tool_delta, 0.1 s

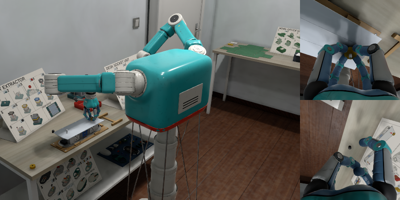R -13 766 1842, 0 100 0, -48 0 88, 0, tips 0 18 98, 33 0 123, 0 19 87, -33 0 123. L -289 831 1556, 2 100 0, -60 1 80, 19, tips 0 16 122, 15 0 121, 0 -17 122, -18 0 122. Base. Camera 912, 2 41 91, 100 -4 0

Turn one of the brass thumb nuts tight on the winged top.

R500499500t500504491i500500500m500500504r500500500 L500500498500500560485t500484491i479500487m500523486r524500485 B500500500
